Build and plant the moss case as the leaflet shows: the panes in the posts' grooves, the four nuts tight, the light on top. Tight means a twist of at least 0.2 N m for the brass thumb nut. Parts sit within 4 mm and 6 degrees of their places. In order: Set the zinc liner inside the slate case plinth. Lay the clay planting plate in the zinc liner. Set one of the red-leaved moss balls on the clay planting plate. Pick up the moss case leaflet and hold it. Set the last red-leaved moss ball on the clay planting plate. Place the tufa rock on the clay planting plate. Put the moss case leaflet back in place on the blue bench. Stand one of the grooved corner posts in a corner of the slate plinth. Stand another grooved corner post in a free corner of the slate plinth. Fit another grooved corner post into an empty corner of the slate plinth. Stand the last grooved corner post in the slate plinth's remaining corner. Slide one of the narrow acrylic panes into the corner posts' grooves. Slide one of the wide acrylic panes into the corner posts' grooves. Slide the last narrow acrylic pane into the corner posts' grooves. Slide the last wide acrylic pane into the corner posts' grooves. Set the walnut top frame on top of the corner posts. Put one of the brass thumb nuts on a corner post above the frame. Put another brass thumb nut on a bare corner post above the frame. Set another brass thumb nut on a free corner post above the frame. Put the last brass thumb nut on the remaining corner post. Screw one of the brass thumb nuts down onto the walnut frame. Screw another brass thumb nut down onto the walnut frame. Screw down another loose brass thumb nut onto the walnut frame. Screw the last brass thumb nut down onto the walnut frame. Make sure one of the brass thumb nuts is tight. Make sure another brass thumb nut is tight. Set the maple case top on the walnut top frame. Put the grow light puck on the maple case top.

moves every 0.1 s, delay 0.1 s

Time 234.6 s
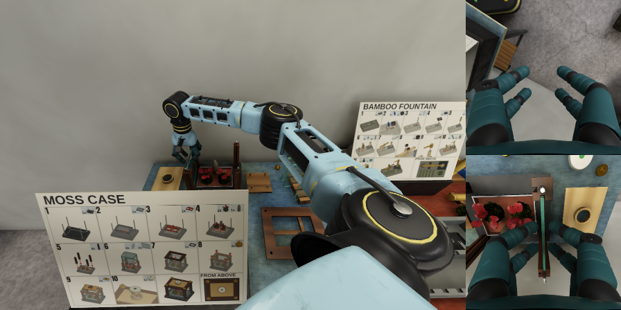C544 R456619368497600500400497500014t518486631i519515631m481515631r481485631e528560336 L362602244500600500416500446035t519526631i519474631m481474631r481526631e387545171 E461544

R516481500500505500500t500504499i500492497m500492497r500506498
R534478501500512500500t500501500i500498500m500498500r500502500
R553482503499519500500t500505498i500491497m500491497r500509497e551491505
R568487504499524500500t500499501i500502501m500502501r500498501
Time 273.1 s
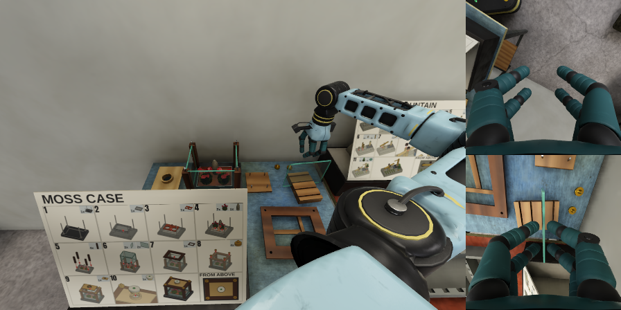C544 R570610367500600500488500599009t518487631i519512631m481513631r481487631e604551299 L361601244500600500416500446035t519526631i519474631m481474631r481526631e386544172 E461544

R499530498m500501500
R500535498
R500534498
R500529498
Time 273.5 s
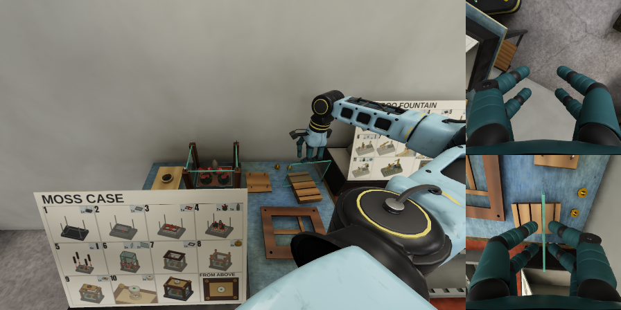C544 R569618367500600500488500599013t518485631i519514631m481515631r481485631e604551300 L361601244500600500416500446035t519526631i519474631m481474631r481526631e386544172 E461544

R500524499
R500520499
R501513499
hold
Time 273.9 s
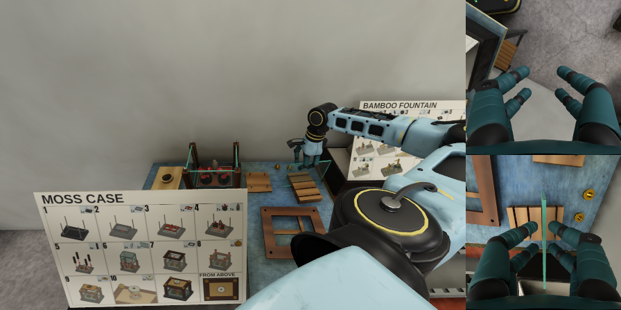C544 R569627367500600499488501599013t518485631i519514631m481515631r481485631e603551301 L361601244500600500416500446035t519526631i519474631m481474631r481526631e386544171 E461544

R501502499
hold
R500500499
hold
